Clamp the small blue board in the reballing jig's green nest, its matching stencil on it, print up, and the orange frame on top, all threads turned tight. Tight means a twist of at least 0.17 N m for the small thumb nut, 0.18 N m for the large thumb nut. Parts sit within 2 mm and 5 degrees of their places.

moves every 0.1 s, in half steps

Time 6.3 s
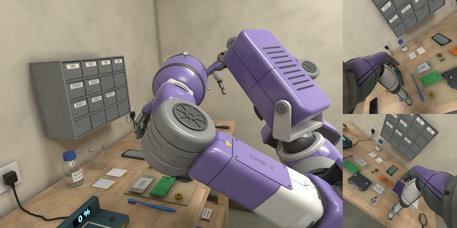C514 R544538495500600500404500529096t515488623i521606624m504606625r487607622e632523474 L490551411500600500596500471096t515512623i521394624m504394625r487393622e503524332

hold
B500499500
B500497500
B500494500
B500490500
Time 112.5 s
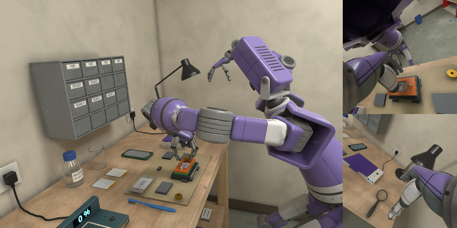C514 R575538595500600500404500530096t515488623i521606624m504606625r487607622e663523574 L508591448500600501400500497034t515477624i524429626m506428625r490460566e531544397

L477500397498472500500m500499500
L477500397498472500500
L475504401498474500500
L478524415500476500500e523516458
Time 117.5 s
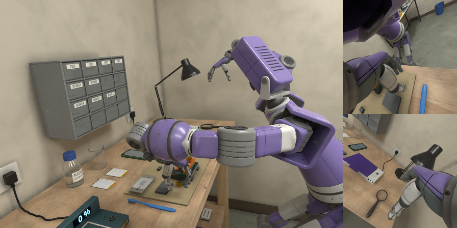C514 R575538595500600500404500530096t515488623i521606624m504606625r487607622e663523574 L501601417500600500405500467037t515479624i524427625m506427625r490460566e539551379

hold
hold
L500488500500488500500
L500474500500476500500
L500466500500470500500
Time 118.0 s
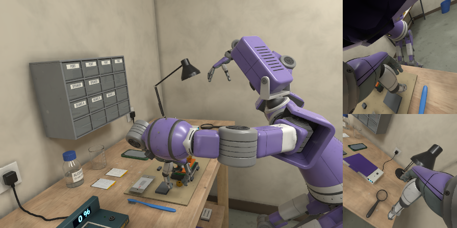C514 R575538595500600500404500530096t515488623i521606624m504606625r487607622e663523574 L501598418500600500409500459037t515479624i524427625m506427625r490460566e540551378

L500466500500470500500
L500472500500474500500
L500476500500470500500
L500486500500442500500
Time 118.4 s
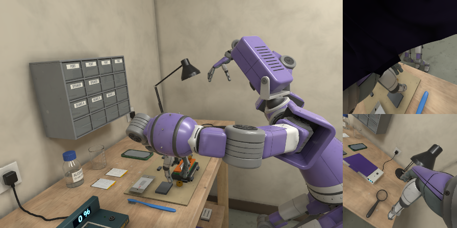C514 R575538595500600500404500530096t515488623i521606624m504606625r487607622e663523574 L501592418500600500420500440037t515479624i524427625m506427625r490460566e543550375

L500498500500410500500
L500500498502392500500e567542431
L502500498502388500500
L502500498500386500500
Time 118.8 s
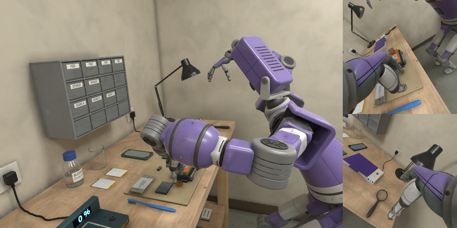C514 R575538595500600500404500530096t515488623i521606624m504606625r487607622e663523574 L501592417501600499481500402037t515479624i524427625m506427625r490460566e556557362

L500498502500388502500
L500500502500388502500
L500500500502388502500
L500500500502390500500
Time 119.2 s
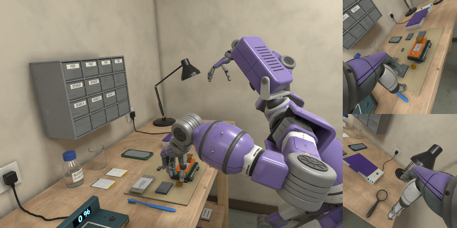C514 R575538595500600500404500530096t515488623i521606624m504606625r487607622e663523574 L501591417500600499560499420037t515479624i524427625m506427625r490460566e569564354

L500500504502396500500
L501500520500424500500
L503500542500458502500
L504502564500474500500
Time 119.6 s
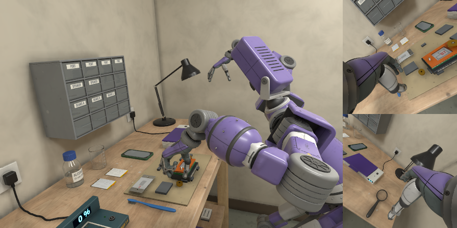C514 R576538595500600500404500530096t515488623i521606624m504606625r487607622e663523574 L501591422500600500593500463037t515479624i524427625m506427625r490460566e568563355

L507508576500474500500
L507528570500476500500
L506546552500482500500
L502546528502490500500
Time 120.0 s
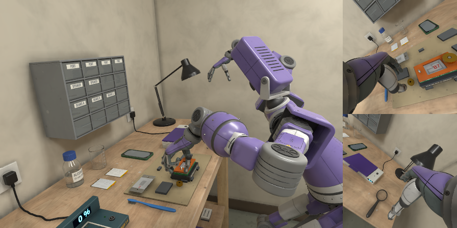C514 R575538595500600500404500530096t515488623i521606624m504606625r487607622e663523574 L502597436500600499598500479037t515479624i524427625m506427625r490460566e556558361

L501536510502496500500
L500520502
L500508500
hold
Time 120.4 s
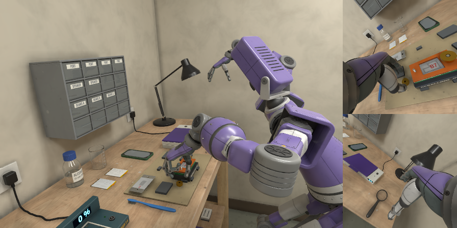C514 R575538595500600500404500530096t515488623i521606624m504606625r487607622e663523574 L503602437500600500598500481037t515479624i524427625m506427625r490460566e555559362

hold
hold
L500518498
L500536496
L500540496
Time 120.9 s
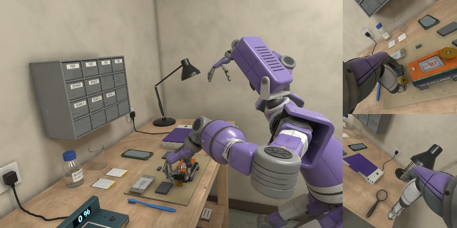C514 R575538595500600500404500530096t515488623i521606624m504606625r487607622e663523574 L503606437500600500598500481037t515479624i524427625m506427625r490460566e556560361

L500532500
L500518500
L502512500
Lt500494500i500505500m500504501
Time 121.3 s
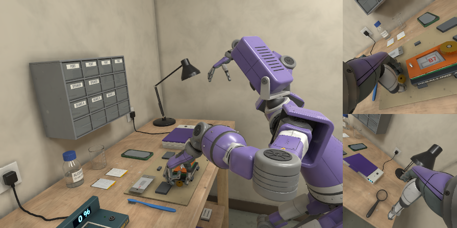C514 R576538595500600500404500530096t515488623i521606624m504606625r487607622e663523574 L502609437499600500598501481036t515479624i524428625m506429624r490460566e556562361

Lt500488500i500510500m500509501
Lt500488500i500512500m500510501
Lt500499500i500501500m500500501
Lt501496498i500500499m500500499r500500498
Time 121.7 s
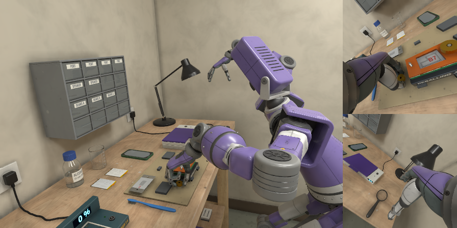C514 R575538595500600500404500530096t515488623i521606624m504606625r487607622e663523574 L502610436500600500598500481020t515471625i524436626m506436626r490460566e556562361

Lt501491497i499502499m500502498r500500497
Lt501490497i499504499m500504498r500500497
Li499506499m500505498r500500497
Lr500500497
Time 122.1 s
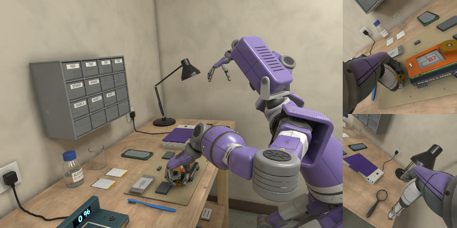C514 R575538595500600500404500530096t515488623i521606624m504606625r487607622e663523574 L502610436500600500598500481018t515469623i523435625m506435625r490460563e556562361

Lr500500497
Lt501492498r500500497
L500496500r500499497
L500488500
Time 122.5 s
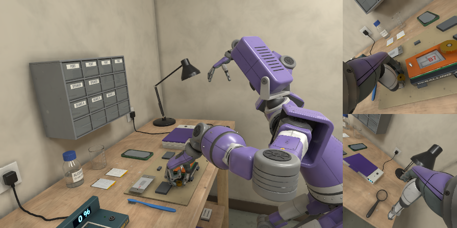C514 R575538595500600500404500530096t515488623i521606624m504606625r487607622e663523574 L502610436500600500598500481018t515469624i524436625m506436625r490459559e556562361

L500472500500498500500
L500454500500496500500r500499498
L500442506500490500500e489476511
L503438516500480500500e474466524
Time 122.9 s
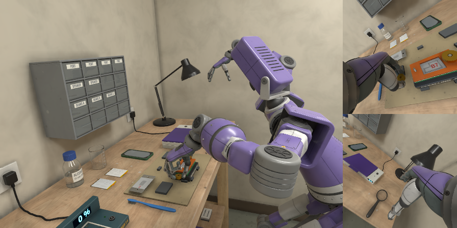C514 R575538595500600500404500530096t515488623i521606624m504606625r487607622e663523574 L503601437500600500599500485018t515469624i524436625m506436625r490458557e555559362

L506450524498472500500e462462535
L506468530498466500500
L506484534500464500500
L506494536500464500500
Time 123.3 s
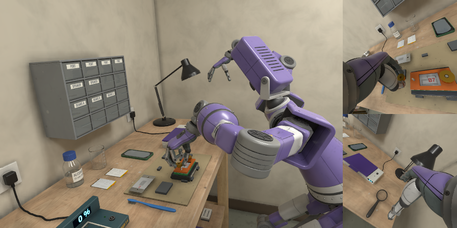C514 R575538595500600500404500530096t515488623i521606624m504606625r487607622e663523574 L504593442500600500600500505018t515469624i524436625m506436625r490458556e546552371

L508498532500468500500
L508498528500472500500
L505500520500456498500
L501502510500424498500e459470573
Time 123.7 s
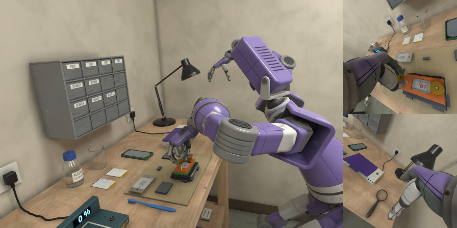C514 R576538595500600500404500530096t515488623i521606624m504606625r487607622e663523574 L505593448500600500594500535018t515469624i524436625m506436625r490458556e538547382

L500502504500404500500e468448584
L500500502498394500500e478436588
L500500500498394500500e489438579
L498500498500394502500e493454571
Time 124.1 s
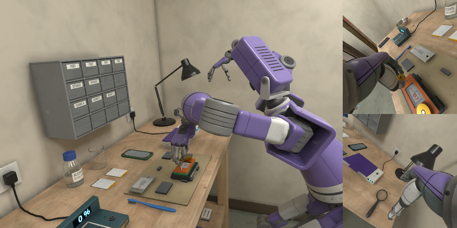C514 R576538595500600500404500530096t515488623i521606624m504606625r487607622e663523574 L505593449501600500545500589018t515469624i524436625m506436625r490458556e532536400

L498500498500404502500e496470556
L500500500500430500500e499478540
L500500500500448500500
L502502500500454500500e510466533
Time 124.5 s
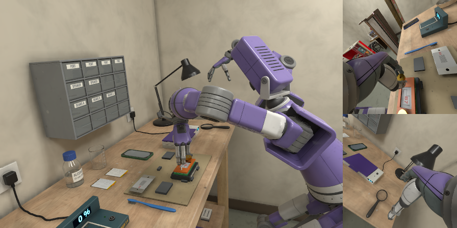C514 R575538595500600500404500530096t515488623i521606624m504606625r487607622e663523574 L505593449500600500494500600018t515469624i524436625m506436625r490458556e532531409

L500504500500456498500e528436550
L498504500500472500500e525448540
L500510500
Lt500492498i499506498m500504499r500499499
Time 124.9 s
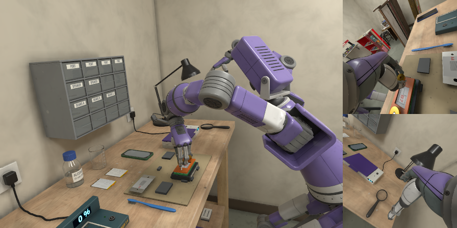C514 R576538595500600500404500530096t515488623i521606624m504606625r487607622e663523574 L505595449500600500469500595018t515469624i524436625m506436625r490458556e536522416

L500506498
L500502500
hold
hold
